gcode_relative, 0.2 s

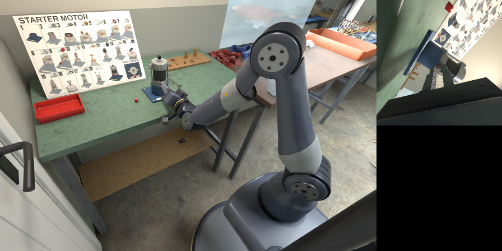R 612 176 916, 100 -1 1, 0 80 60, 17. Base. Camera 2 481 1353, 59 -43 -69, -51 -85 9

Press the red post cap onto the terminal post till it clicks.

G91 G1 X-1.5 Y0.0 Z0.0 A-20.2 B0.1 C0.1 S17.3
